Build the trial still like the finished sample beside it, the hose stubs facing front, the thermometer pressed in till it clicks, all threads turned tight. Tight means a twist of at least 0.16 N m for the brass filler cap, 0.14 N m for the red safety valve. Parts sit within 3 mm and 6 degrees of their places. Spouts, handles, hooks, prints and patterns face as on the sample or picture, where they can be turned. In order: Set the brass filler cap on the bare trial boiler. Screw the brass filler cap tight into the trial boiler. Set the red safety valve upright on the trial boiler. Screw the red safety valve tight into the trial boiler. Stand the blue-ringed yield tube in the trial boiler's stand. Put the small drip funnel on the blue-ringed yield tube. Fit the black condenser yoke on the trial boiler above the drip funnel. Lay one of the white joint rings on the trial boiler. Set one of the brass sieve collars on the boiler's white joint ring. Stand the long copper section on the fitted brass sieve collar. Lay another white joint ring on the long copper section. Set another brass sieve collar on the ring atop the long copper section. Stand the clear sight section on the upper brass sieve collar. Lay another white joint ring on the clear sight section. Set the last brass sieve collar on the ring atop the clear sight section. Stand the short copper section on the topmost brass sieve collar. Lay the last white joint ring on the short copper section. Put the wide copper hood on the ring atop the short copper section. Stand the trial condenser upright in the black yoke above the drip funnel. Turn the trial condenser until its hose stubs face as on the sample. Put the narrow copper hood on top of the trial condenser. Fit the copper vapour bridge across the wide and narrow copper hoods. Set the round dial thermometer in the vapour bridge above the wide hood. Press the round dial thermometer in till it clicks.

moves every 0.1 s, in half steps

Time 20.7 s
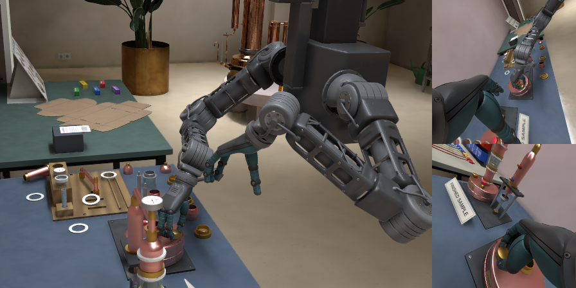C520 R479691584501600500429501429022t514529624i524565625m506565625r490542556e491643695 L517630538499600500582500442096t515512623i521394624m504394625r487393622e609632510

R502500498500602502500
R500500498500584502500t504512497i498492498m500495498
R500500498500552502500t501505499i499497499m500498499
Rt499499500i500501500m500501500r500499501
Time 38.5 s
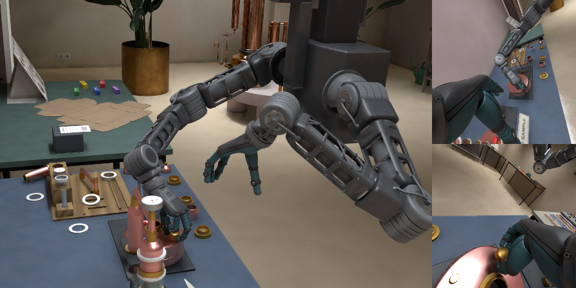C520 R479691584500600500590500456033t515523624i524571625m506571625r490540566e483626676 L517630538500600499582500442096t515512623i521394624m504394625r487393622e609631510

R500500498500396500500
R500500500500402502500t500505500i500496500m500496500
R502500500500416502500
R500500500502438502500i500496500m500496500
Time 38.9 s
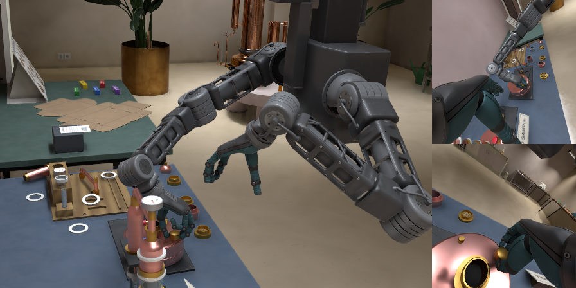C520 R479691584501600499598499518027t515526624i524567625m506567625r490540566e491621654 L517630538500600499582500442096t515512623i521394624m504394625r487393622e609631510

R500502502502468502500t500499500i500496500m500496500
Rt500501500i499500500m501500500
R498502502t501507498i499498499m500498499r500500499
Rt502514496i499496498m500496498r500500497
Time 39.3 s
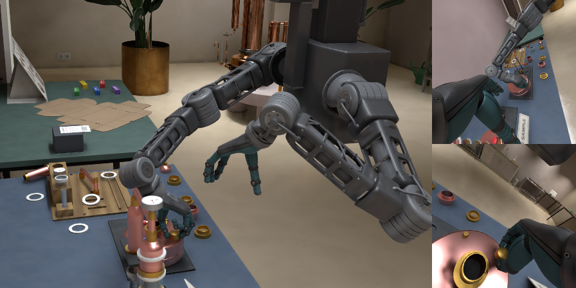C520 R479691584500600500596500526024t515527624i523566625m506565625r490540565e494620649 L517630538499600500582500442096t515512623i521394624m504394625r487393622e609631510

Rt502516496i499493498m500494498
Rt502514496r500500497
Rr500500497
R500500500500510500500
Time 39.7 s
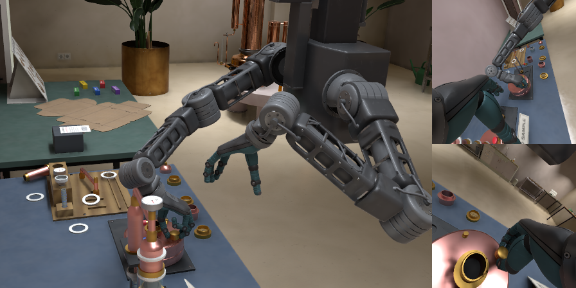C520 R479691584500600500597500526022t515529624i523566625m507565625r490540561e494620649 L517630538499600500582500442096t515512623i521394624m504394625r487393622e609632510

R500500500500534500500t501513497r500500497e473504541
R498500502500564500500
R498500502500592500500r500501497
R500502502500608500500
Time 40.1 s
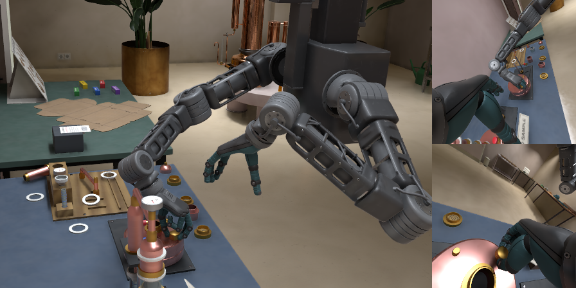C520 R479691584499600500597501477022t514529624i523566625m507565625r490541558e487623662 L517630538499600500582500442096t515512623i521394624m504394625r487393622e609632510

R500500502498616500500e465528633
R500500502498614500500m499494498r500501499
R500500502498604498500
R500502502498592498500e489498578
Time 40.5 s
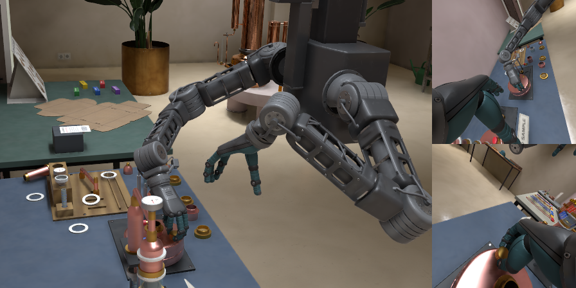C520 R479691584500600500554501416022t513529624i523566625m506565625r490542557e482627686 L517630538499600500582500442096t515512623i521394624m504394625r487393622e609632510

R500502500500586500500t504513496r500501499e498506560
R502502500500582500500e512528548
R502502500500582500500
R502502500500584500500e521536525
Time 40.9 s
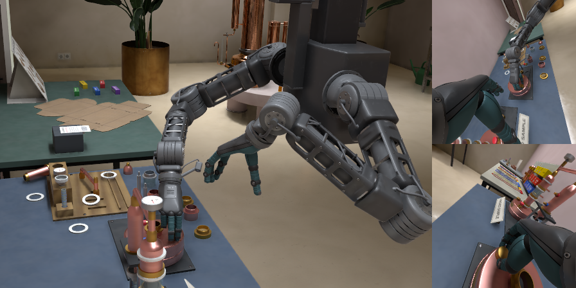C520 R479691584500600501499501400022t514529624i523566625m506565625r490543556e483631696 L517630538499600500582500442096t515512623i521394624m504394625r487393622e609632510

R502502500500586500500
R502500500500588500500
R502502500500598500500
R502502498500608500500
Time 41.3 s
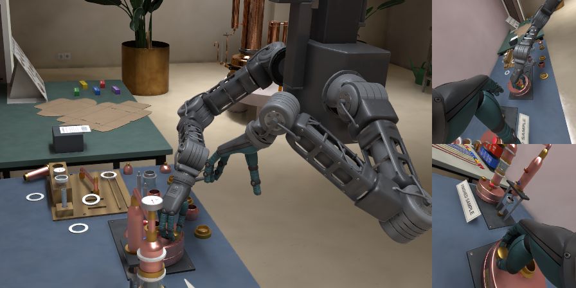C520 R479692585500600500438500421022t515529624i523566625m506565625r490543556e489640696 L517630538499600500582500442096t515512623i521394624m504394625r487393622e609632510

R502500498500600502500
R502500498502582502500t501510498i500494499m500496499e534530443
R500500498502548500500t501503499i500498499m500498499
Rt500499500i500501500m500501500
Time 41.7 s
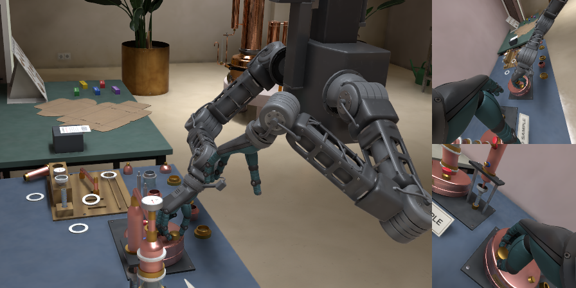C520 R479692584500600499409500458023t513527624i524566625m506565625r490543556e496647687 L517630538499600500582500442096t515512623i521394624m504394625r487393622e609631510

Rt501497500i500504500m500503500
Ri500504500m500504500
Rt501498500
Rt501498500i499500500m500502500r500499502
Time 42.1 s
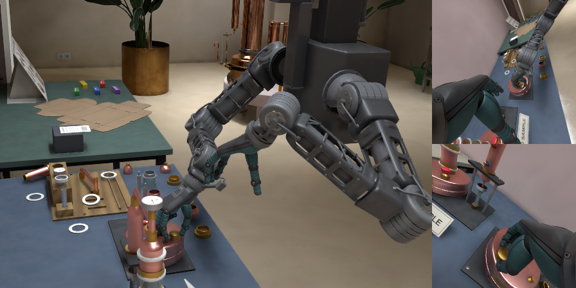C520 R479692584500600500409500458030t514525624i524570625m506569625r490543556e496647686 L517630538499600500582500442096t515512623i521394624m504394625r487393622e609632510

Ri500500501m500502500r500499505
R500500500500496500500t501498500r500499505
R500500500500476500500i501501500r500499506
R500500502500452500500r500499505
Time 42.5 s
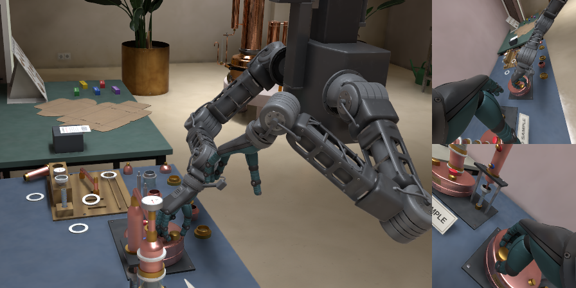C520 R479692584500600500414500449033t515523624i524570625m506571625r490541563e495647687 L517630537499600500582500442096t515512623i521394624m504394625r487393622e609632510

R498500502500424502500i500501500r500499504
R500500502500406500500e458454552
R498500502500400500500
R496500500498402500500
